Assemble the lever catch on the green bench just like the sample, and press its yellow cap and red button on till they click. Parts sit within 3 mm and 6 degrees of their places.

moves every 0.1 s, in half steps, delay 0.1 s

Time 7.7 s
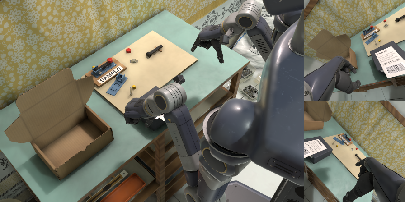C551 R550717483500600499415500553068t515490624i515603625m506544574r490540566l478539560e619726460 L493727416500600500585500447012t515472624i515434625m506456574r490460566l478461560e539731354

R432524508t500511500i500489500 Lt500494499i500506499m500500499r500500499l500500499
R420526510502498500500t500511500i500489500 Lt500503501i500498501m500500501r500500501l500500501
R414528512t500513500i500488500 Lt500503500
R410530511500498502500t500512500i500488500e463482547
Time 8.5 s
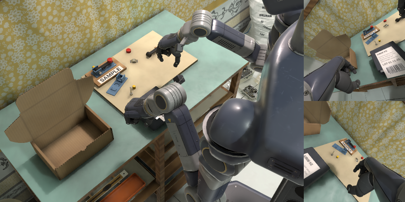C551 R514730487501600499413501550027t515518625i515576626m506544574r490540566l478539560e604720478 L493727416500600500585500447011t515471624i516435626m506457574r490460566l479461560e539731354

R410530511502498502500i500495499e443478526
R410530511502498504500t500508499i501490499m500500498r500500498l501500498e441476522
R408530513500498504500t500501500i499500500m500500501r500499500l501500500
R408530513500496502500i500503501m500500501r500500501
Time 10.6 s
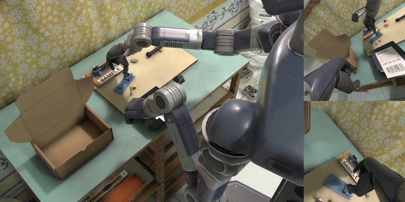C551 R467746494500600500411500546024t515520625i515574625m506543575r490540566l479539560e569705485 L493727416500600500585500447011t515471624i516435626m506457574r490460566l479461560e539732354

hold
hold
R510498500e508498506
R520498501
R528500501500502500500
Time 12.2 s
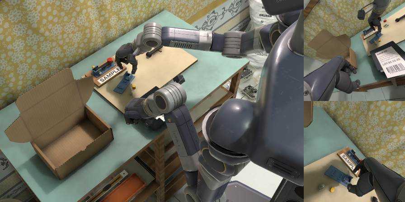C551 R476746495500600500412500548024t515520625i515574625m506543575r490540566l479539560e576709486 L493727416500600500585500447011t515471624i516435626m506457574r490460566l479461560e539731354

R498528494
R496534492
R496530494
R498524494
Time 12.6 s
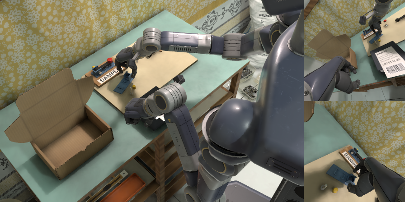C551 R475752494500600500412500548024t515520625i515574625m506543575r490540566l479539560e576710484 L493727416500600500585500447011t515471624i516435626m506457574r490460566l479461560e539731354

R500516494
R500508496
hold
hold
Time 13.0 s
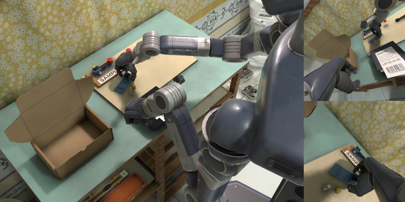C551 R474755493500600500412500548024t515520625i515574625m506543575r490540566l479539560e576711483 L493727416500600500585500447011t515471624i516435626m506457574r490460566l479461560e539731354

hold
Rt500506500i500495500
hold
Rt500506500i500495500
Rt500505500i500495500
Rt500505500i500495500
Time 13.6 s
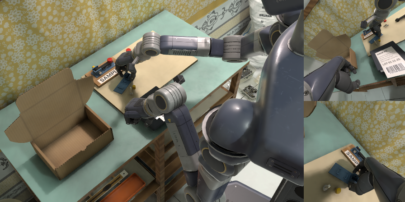C551 R474755493500600500412500548016t515525625i515570626m506543574r490540566l479539560e576711483 L493727416500600500585500447011t515471624i516435626m506457574r490460566l479461560e539731354

Rt500505500i500495500
Rt500502499i500498499
Rt500506498i500494498m500500499r500500499l500500499
Rt501510497i501490497m500500497r500500497l501500497
Rt501511497i502489497
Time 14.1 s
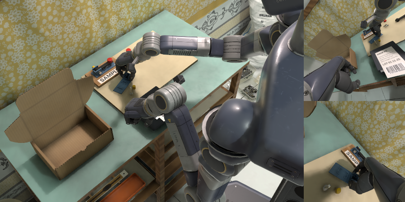C551 R474755493500600500412500548012t515528624i515567625m506543574r490540566l479539559e576711483 L493727416500600500585500447011t515471624i516435626m506457574r490460566l479461560e539731354

Rt501511497i502489497m500500497r500500497
Rm500500497r500500497l501500497
Rm500500497
Rm500500497r500500497
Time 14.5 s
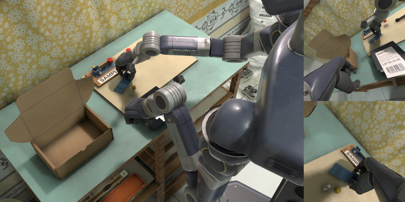C551 R474755493500600500412500548011t515529624i516566625m506544571r490540562l479539556e576711483 L493727416500600500585500447011t515471624i516435626m506457574r490460566l479461560e539731354

Rm500500497r500500497l500500498
R502494498
R502490498m500500497r500501497l500501498
R502478500
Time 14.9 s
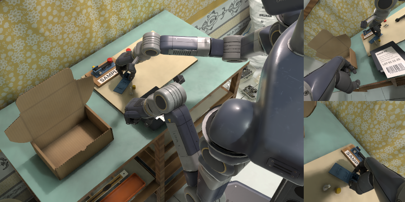C551 R474755493500600500412500548011t515529624i516566625m506544567r490540559l479539553e576711483 L493727416500600500585500447011t515471624i516435626m506457574r490460566l479461560e539731354

R500462500m500500497l500501499e494484514
R506448500500502500500
R518440501500508500500m500501498r500501499l500501499
R538446505500522500500
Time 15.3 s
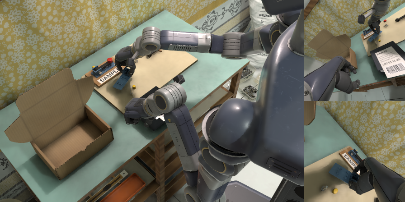C551 R475748493500600500413500548011t515529624i516566625m506544564r490541557l479540552e576709485 L493727416500600500585500447011t515471624i516435626m506457574r490460566l479461560e539731354

R562458510500536500500
R584476514498546500500r499502499l500501500
R598492515498554500500e544530483
R600502515498556500500
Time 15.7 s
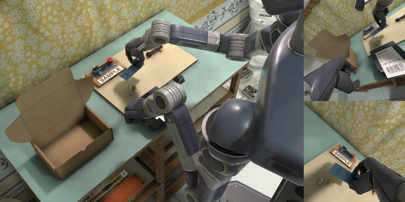C551 R487738496499600499427500568011t515529624i516566625m506545563r490542556l478541551e582712484 L493727416500600500585500447011t515471624i516435626m506457574r490460566l479461560e539731354

R592510515498554498500
R576518512500544498500
R558526508500532498500
R538534505500522498500
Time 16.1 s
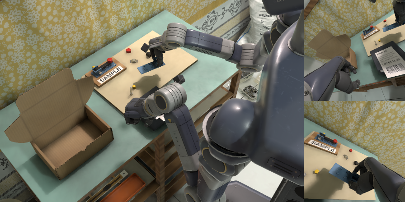C551 R507740499498600499458500591011t515529624i516566625m506545563r490543556l478542551e591719478 L493727416500600500585500447011t515471624i516435626m506457574r490460566l479461560e539731354

R520542503
R508544500500504500500
R502542498e512508486
R500536498
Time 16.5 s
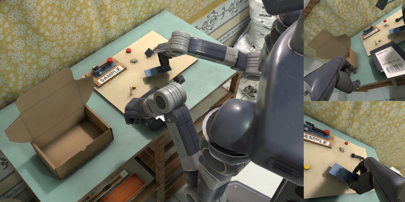C551 R512749500499600499468501595011t515529624i516566625m506545563r490543556l478542551e596723472 L493727416500600500585500447011t515471624i516435626m506457574r490460566l479461560e539731354

R502528498
R502518498
R502508498
hold
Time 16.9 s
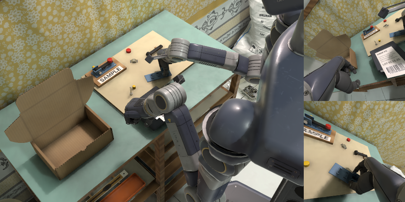C551 R512755500498600499468501595011t515529624i516566625m506545563r490543556l478542551e597724470 L493727416500600500585500447011t515471624i516435626m506457574r490460566l479461560e539731354

hold
Rt501508498i500492498
Rt500503499i500497499
Rt500499500i500501500
Rt500498500i501502500
Rt500497500i500503500
Rt500496500i500504500
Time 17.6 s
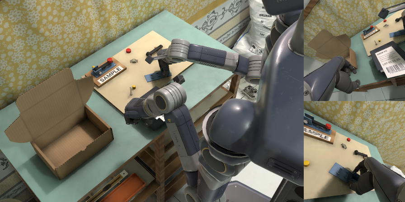C551 R512756500498600499468501595014t515527624i516568625m506545563r490543556l478542551e597725470 L493727416500600500585500447011t515471624i516435626m506457574r490460566l479461560e539731354

Rt500493500i500506500m500499505r500498504l501498503
Ri500504500m500498507r500499503l500499503
Rm500499509r500498507l501498505
Rm500500506l500499503
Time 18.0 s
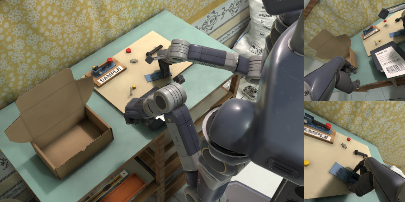C551 R512756500499600499468501595022t515521624i516573625m506543567r490541559l478541553e597725470 L493727416500600500585500447011t515471624i516435626m506457574r490460566l479461560e539731354

Rm500501504r500500504
Rr500500502l500500502
Rm500500502r500500502
Rm500500501
Rr500500502l501500502
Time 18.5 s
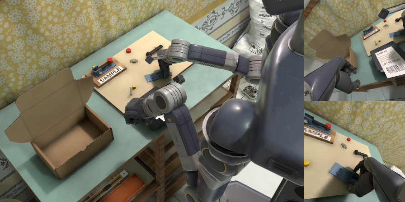C551 R512756500498600499468501595024t515520624i516574625m506543574r490541565l478540558e597725470 L493727416500600500585500447011t515471624i516435626m506457574r490460566l479461560e539731354

hold
R500494500
R500486498
R502474498
R502462498
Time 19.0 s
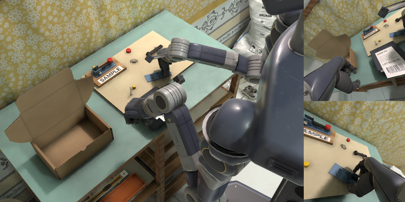C551 R512754500498600499468501595024t515520624i516574625m506544574r490541566l479540559e597724470 L493727416500600500585500447011t515471624i516435626m506457574r490460566l479461560e539731354

R500462498
R500472498
R500484498
hold
